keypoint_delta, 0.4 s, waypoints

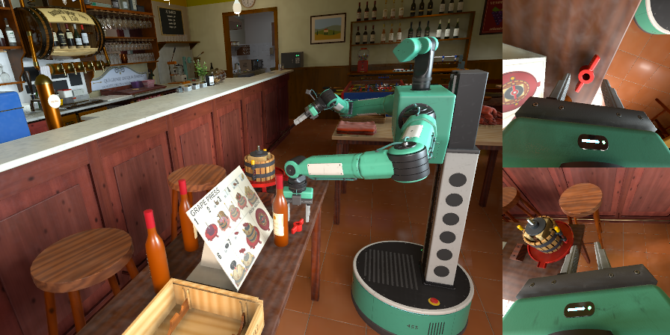R 224 382 1706, -81 58 8, 10 0 100, 33. L 141 612 1069, 0 100 0, 97 0 -22, 62. Base. Camera 665, -2 35 94, 100 6 0

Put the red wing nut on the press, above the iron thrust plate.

R500500500 L499536499501501498502501501 B500500500
